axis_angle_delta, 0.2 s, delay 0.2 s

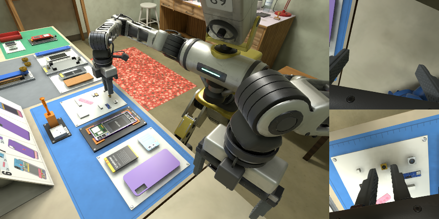R 328 -332 42, 0 0 -100, 12 99 0, 22. L 450 250 177, 0 0 -100, 0 100 0, 110. Base. Camera 661 275 523, -56 -49 -66, -68 73 4

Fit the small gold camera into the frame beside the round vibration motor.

right position: 0.0 0.0 -1.8
left position: 0.0 0.0 0.0
base: 0.0 0.0 0.0
